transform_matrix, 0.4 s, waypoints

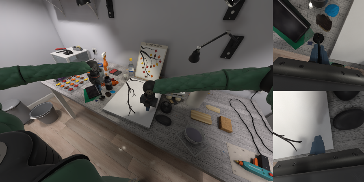R 580 113 846, 3 0 -100, -6 -100 0, 0. L 614 553 883, 0 0 -100, -6 -100 0, 7. Base. Head 21 41. Camera 140 34 1408, 70 27 -66, 35 -93 0
right matrix: 0.998 -0.059 0.029 0.580 -0.059 -0.998 0.000 0.113 0.029 -0.002 -1.000 0.846; gripper: 0.000
left matrix: 0.998 -0.058 0.000 0.614 -0.058 -0.998 0.005 0.553 0.000 -0.005 -1.000 0.883; gripper: 0.007
base: 0.000 0.000 0.000
head: 0.363 0.710

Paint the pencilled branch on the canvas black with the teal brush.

right matrix: 0.998 -0.060 0.001 0.575 -0.060 -0.998 0.002 0.109 0.001 -0.002 -1.000 0.841
left matrix: 0.998 -0.057 0.000 0.614 -0.057 -0.998 0.004 0.554 -0.001 -0.004 -1.000 0.879; gripper: 0.000
